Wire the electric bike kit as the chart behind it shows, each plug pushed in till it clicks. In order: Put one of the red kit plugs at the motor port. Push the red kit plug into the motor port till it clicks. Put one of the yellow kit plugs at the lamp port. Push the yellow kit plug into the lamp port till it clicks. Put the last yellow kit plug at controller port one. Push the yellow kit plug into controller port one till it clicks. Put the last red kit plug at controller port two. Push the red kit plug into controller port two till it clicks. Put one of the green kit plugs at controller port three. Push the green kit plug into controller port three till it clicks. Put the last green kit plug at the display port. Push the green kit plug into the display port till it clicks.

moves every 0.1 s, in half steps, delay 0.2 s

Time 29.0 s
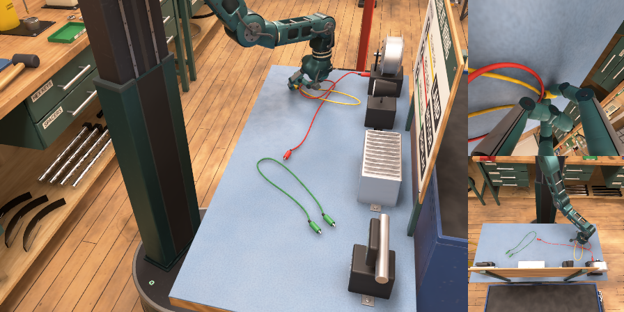C540 R540692570453582533432443546022t500529607i512507650m488507649e499619528

hold
Rt500500497
hold
hold
hold
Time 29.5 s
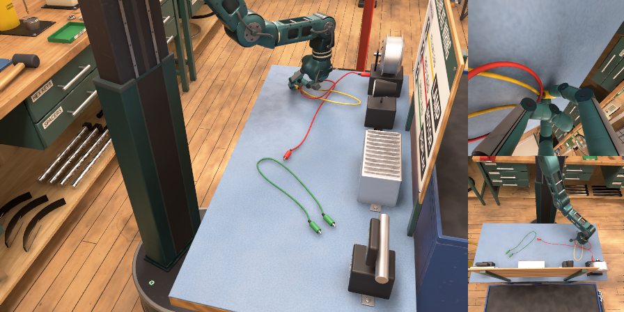C540 R540692570453582533432443546021t500529605i512507649m488507649e499619528

hold
R492492494
R483482485
R474480464500506500500
R468482442500512500500
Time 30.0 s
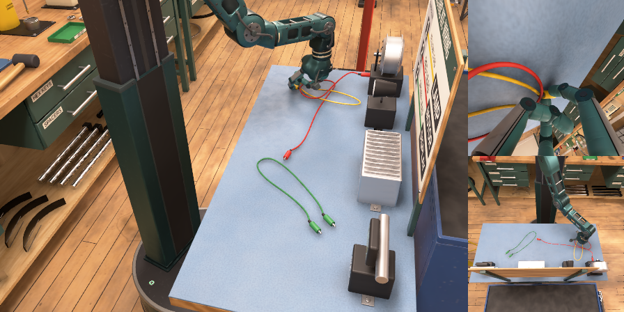C540 R539691569453582532432443546021t500529604i512507649m488507649e497621527

R465486420499522502500
R468490408500532503500
R479490413502540501500
R491488427500542500500
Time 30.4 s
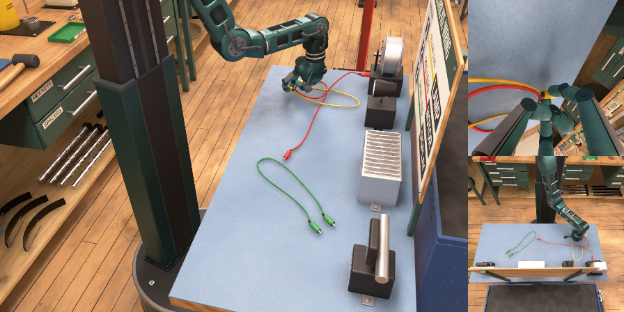C540 R533687555457582538438443554021t500529604i512507649m488507649e484627516

R498488442499544502500
R501490454499546502500
R503490462499548502500
R504490468499546502500
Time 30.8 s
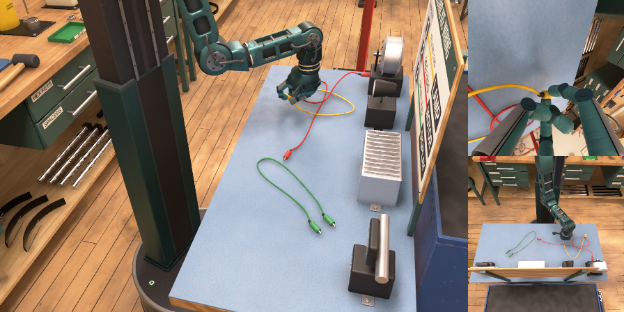C540 R532685541472582550459442571021t500529604i512507649m488507649e476630510

R505490469500546500500
R504490471500548500500
R504490474500548500500
R505490476500548500500
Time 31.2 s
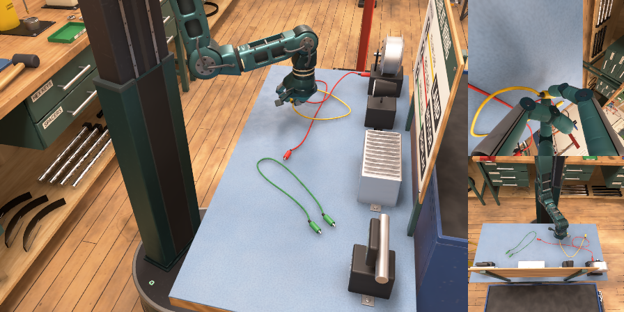C540 R533682533493582557490442581021t500529604i512507649m488507649e470631508

R507490478500548500500
R509490481499548502500
R510490483499548502500
R510490483500546500500
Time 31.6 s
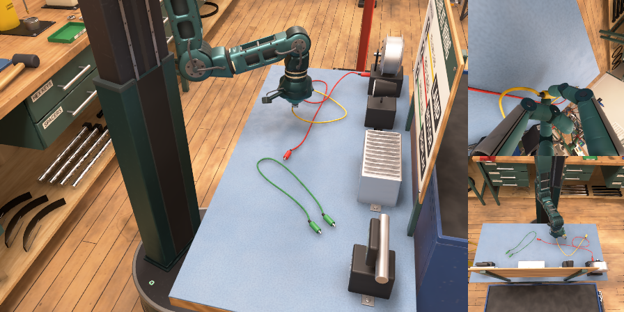C540 R535680529512582556516442580021t500529604i512507649m488507649e466631508

R511490485500546500500
R513490489500548500500
R514490491500548500500
R516490492501548498500
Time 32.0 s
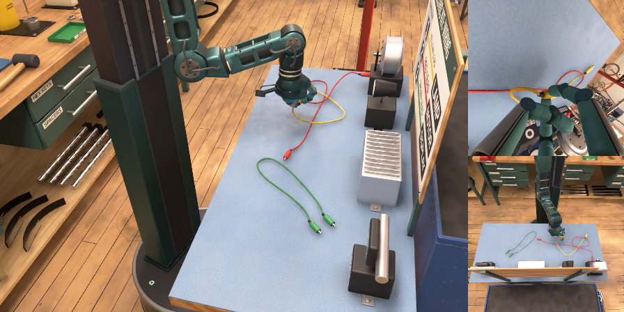C540 R538678525530582549543443570021t500529604i512507649m488507649e463631507

R519490494502548497500
R520490497502546494500
R521490495502546494500
R522492494504548495500
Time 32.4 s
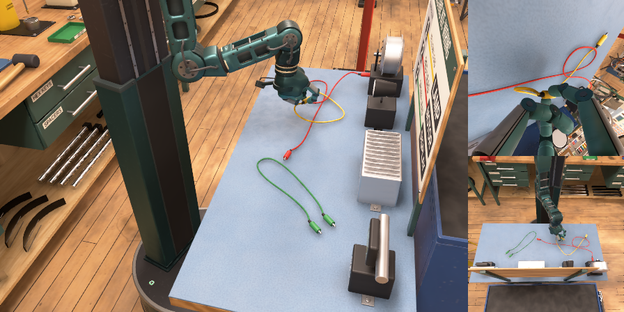C540 R542676523547581535564441550021t500529604i512507649m488507649e462631507

R524492495504548495500
R525494496504548498500
R528494496504548498500
R530494492504548498500
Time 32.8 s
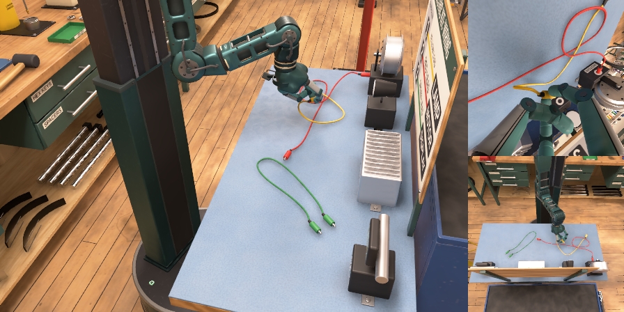C540 R547674522559579518575438523021t500529604i512507649m488507649e463631508

R532494494504546501500
R532494494503542502500
R530496492503536502500
R528496493502530501500
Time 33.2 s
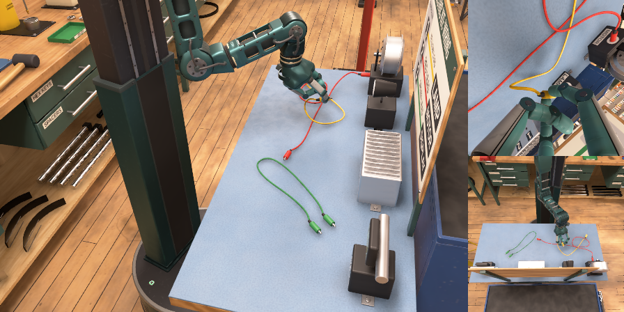C540 R554673520562578498578438495021t500529604i512507649m488507649e470631509

R522496494500522503500
R516498495500514503500
hold
hold
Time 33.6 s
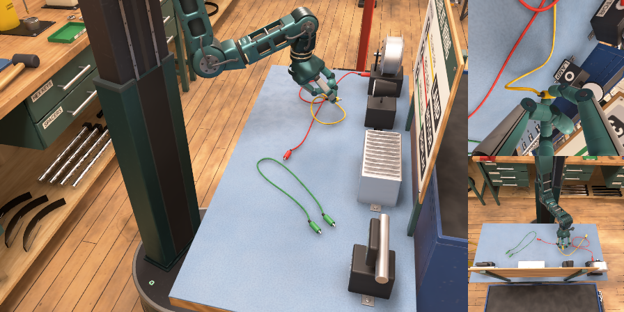C540 R559672518559580487577439478021t500529604i512507649m488507649e476630510

hold
hold
hold
hold
R506504502
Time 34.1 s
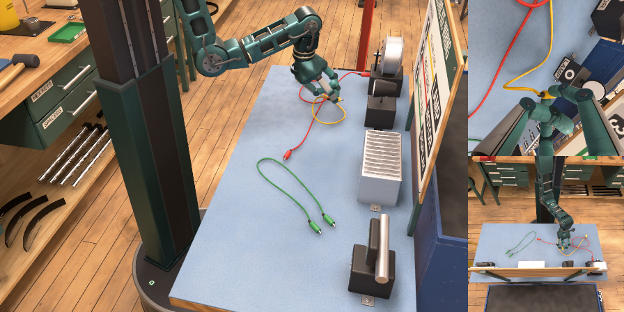C540 R560672518559580486576440477021t500529604i512507649m488507649e476630510

R511508505
R516512509499502502500
R521518513499502504500
R530522517499500504500
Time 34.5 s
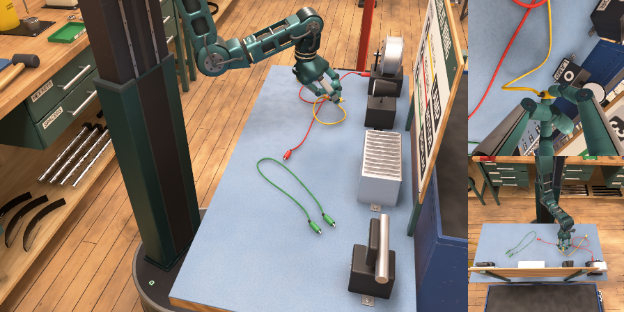C540 R562674519558580485577440477021t500529604i512507649m488507649e478629511

R534526518499500504500
R534524515499500504500
R532520511
R530514507
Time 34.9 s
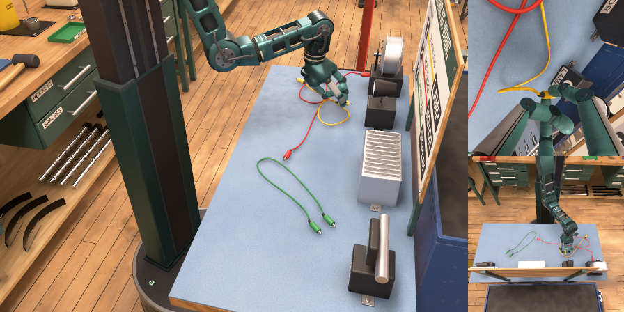C540 R569679522555582484578442477021t500529604i512507649m488507649e486627513

R523508502
R517502497
R512500497
R515500496
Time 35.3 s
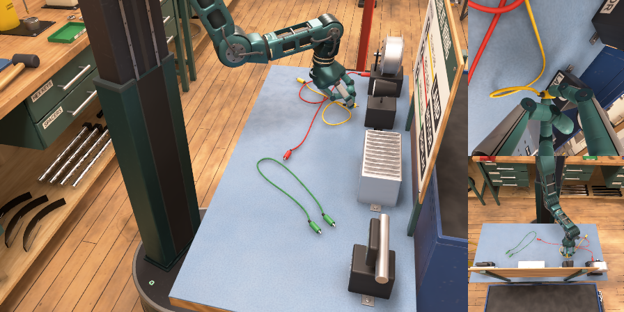C540 R574681523555582484579443477021t500529604i512507649m488507649e491625514

R516500495
R516498495
R516500495
R514500495
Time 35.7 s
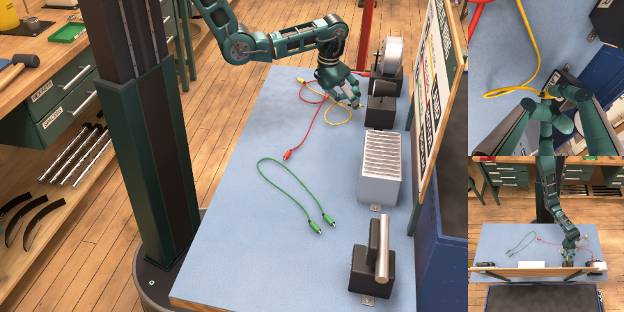C540 R578681522555582485579443477021t500529604i512507649m488507649e494624514

R512498497
R512498497500500500500
R514498495
R515498496
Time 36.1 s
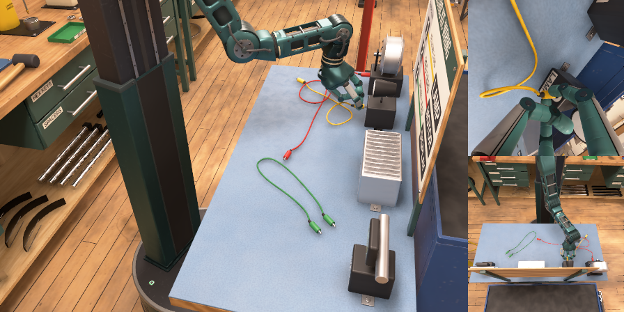C540 R579681522555582485579443477021t500529604i512507649m488507649e497623514

R515498496
R515498496t500499499
hold
hold
